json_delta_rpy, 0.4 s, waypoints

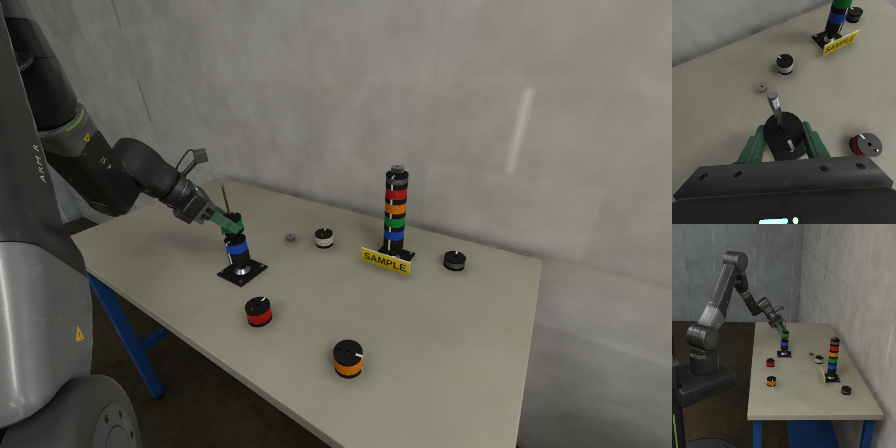R 614 -9 142, 28 -58 -76, -90 -44 0, 49. Camera -37 -194 481, 87 -8 -49, -11 -99 -4

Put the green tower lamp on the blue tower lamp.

{"arm": {"position": {"x": -0.4, "y": 0.5, "z": -21.8}, "rotation": {"roll": -0.3, "pitch": 0.1, "yaw": 0.8}, "grip": 0.36}}
